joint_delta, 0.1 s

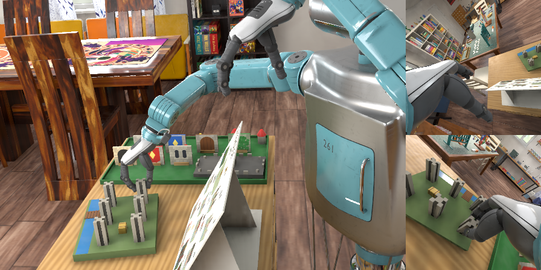R joints 75 69 -73 108 53 -69 71, 530 -370 74, -3 14 -99, 90 -43 -9, 21, tips 15 28 124, 21 63 125, 4 65 125. L joints 132 24 -64 94 88 -115 69, 433 99 475, 0 0 -100, -100 0 0, 96, tips 15 12 123, 21 -106 124, 4 -106 125. Torso joints 281. Base. Camera 859 812 734, -38 -84 -40, -89 44 -8

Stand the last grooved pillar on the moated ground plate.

R500500500501499499501502t500499500i500501500m500502500 B500500500
